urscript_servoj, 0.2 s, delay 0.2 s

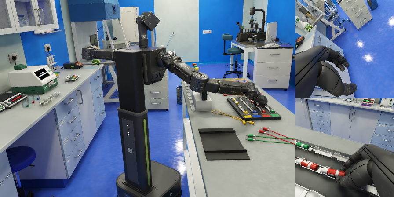R joints 121 121 -124 72 113 -40 -1, 295 -707 40, 44 36 -82, 63 -77 0, 3, tips 13 28 104, 14 50 105, 6 37 55, -9 35 49, -18 35 44. L joints 79 126 -87 133 56 -62 66, 280 532 135, 0 1 -100, -67 -74 0, 36, tips 13 -15 105, 20 -64 105, 6 -64 105, -8 -34 55, -18 -33 50. Torso joints 746. Base. Camera -1220 -1184 614, 69 64 -32, 66 -75 -6
servoj([2.1180, 2.1134, -2.1672, 1.2496, 1.9744, -0.6981, -0.0122]) # right
rq_move(245) # right
set_thumb([0.013, 0.028, 0.104]) # right
set_index([0.014, 0.050, 0.105]) # right
set_middle([0.006, 0.037, 0.055]) # right
set_ring([-0.009, 0.035, 0.049]) # right
set_little([-0.018, 0.035, 0.044]) # right
servoj([1.3778, 2.1969, -1.5242, 2.3224, 0.9842, -1.0883, 1.1505]) # left
rq_move(141) # left
set_thumb([0.013, -0.015, 0.105]) # left
set_index([0.020, -0.064, 0.105]) # left
set_middle([0.006, -0.064, 0.105]) # left
set_ring([-0.008, -0.034, 0.055]) # left
set_little([-0.018, -0.033, 0.050]) # left
set_torso([0.746])
set_base([0.000, 0.000, 0.0000])

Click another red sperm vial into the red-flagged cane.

servoj([2.1215, 2.1157, -2.1738, 1.2491, 1.9746, -0.6947, -0.0157]) # right
rq_move(243) # right
set_thumb([0.013, 0.027, 0.104]) # right
set_index([0.014, 0.051, 0.105]) # right
set_middle([0.006, 0.037, 0.054]) # right
set_ring([-0.008, 0.035, 0.049]) # right
set_little([-0.018, 0.034, 0.045]) # right
set_base([0.000, 0.000, -0.0001])
